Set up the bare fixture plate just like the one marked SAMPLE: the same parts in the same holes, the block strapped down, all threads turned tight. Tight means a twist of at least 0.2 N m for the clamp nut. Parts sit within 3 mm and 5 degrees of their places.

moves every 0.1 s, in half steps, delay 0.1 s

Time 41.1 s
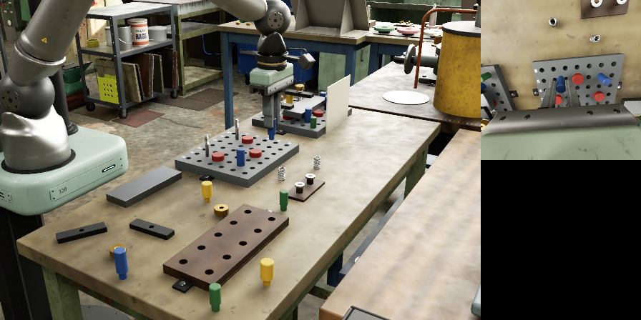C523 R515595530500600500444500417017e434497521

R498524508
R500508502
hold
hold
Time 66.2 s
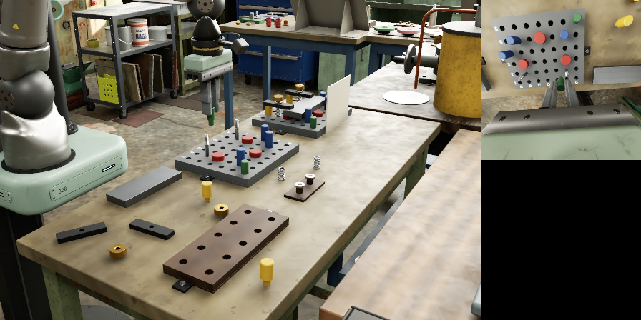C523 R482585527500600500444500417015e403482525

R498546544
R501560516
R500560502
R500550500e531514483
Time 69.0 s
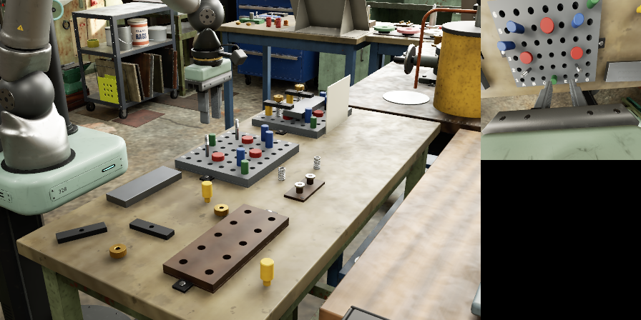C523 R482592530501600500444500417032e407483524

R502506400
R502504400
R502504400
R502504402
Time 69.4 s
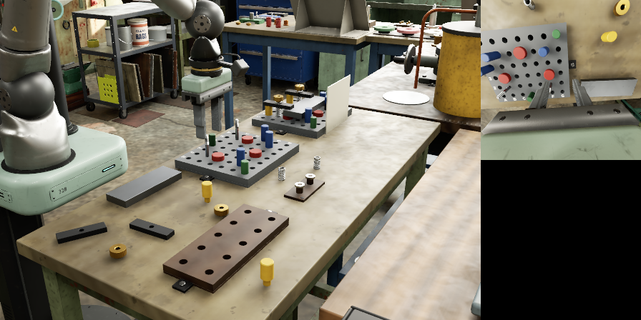C523 R482593508500600500444500417044e407484518

R502506400
R502506402
R503510406
R501518426
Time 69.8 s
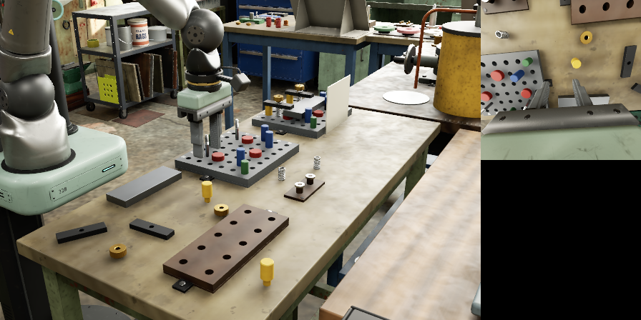C523 R482594486500600500444500417044e409486511

R500530456
R499526482
R500514494
hold
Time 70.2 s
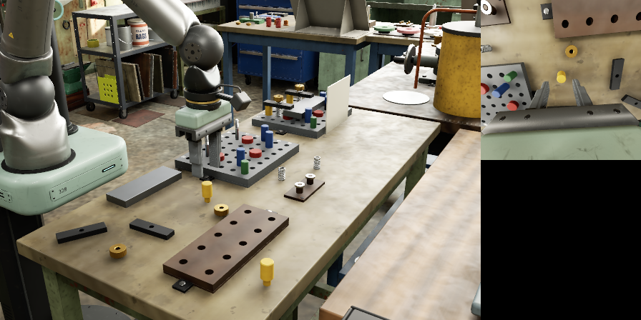C523 R481599477499600500444500417044e412489505

hold
hold
R500518500
R500538500
R500542500
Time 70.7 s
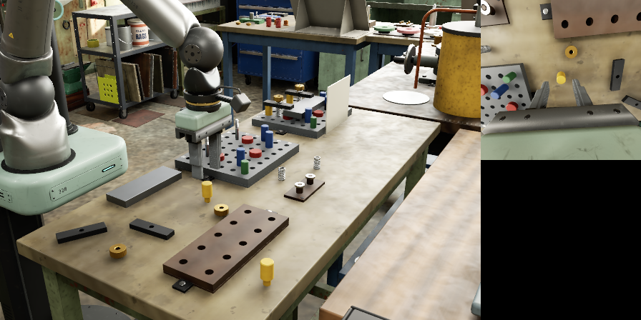C523 R481601477500600500444500417044e413490504

R500534500500498498500
R500520500
R500506500500500500500
hold
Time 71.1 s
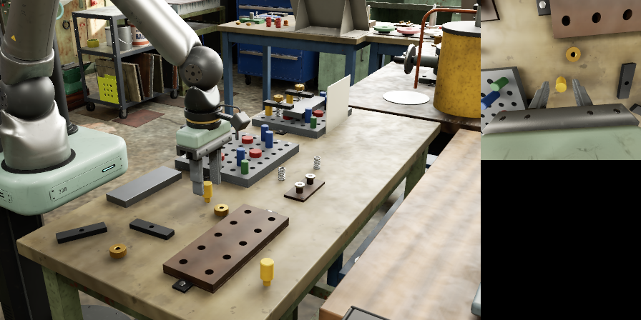C523 R481608477500600500445500417044e416492501

hold
R500500500500500500460
R500500500500500500460
R500500500500500500461
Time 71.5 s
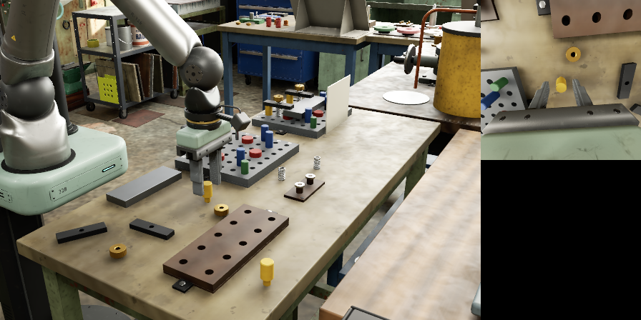C523 R482608477500600500444500417039e416492501

hold
hold
hold
R500476502
R498450510
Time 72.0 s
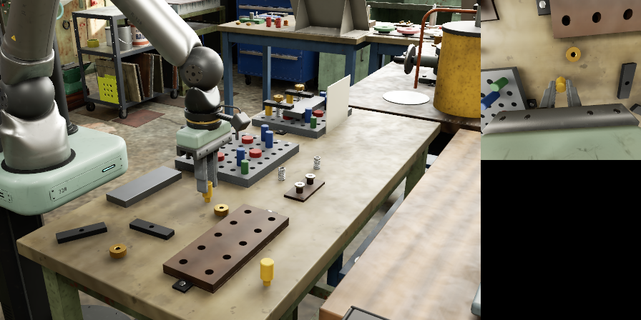C523 R481608477500600500444500417019e416492501

R491438540
R487442571
R481450591
R479458597
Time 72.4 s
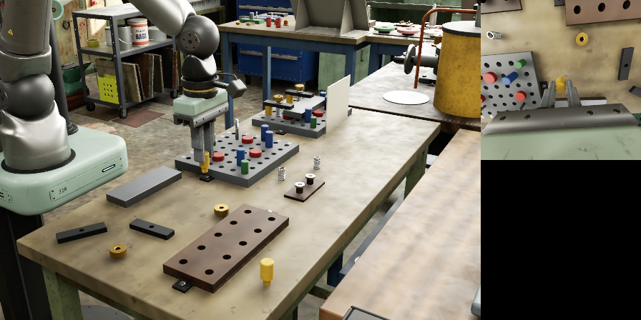C523 R480595489500600500444500417019e409486510

R480462601
R482464601
R482464599
R481470595
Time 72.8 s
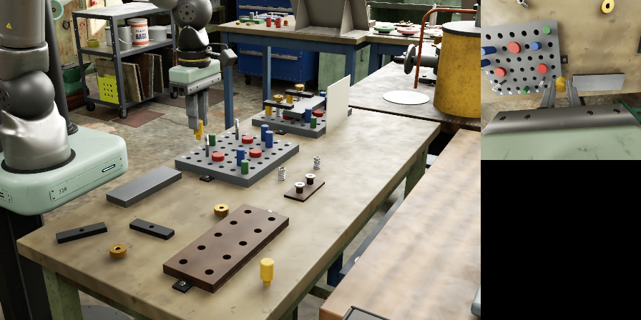C523 R476586511500600500444500417019e400482522

R485500577
R490532550
R495556524
R498564508
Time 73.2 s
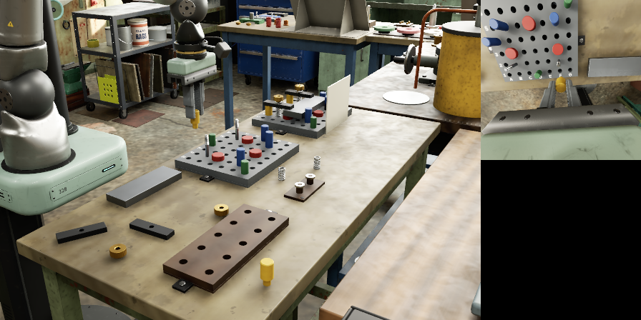C523 R473589525500600500444500417019e396481528

R500562500
R500550498
R500528500
hold
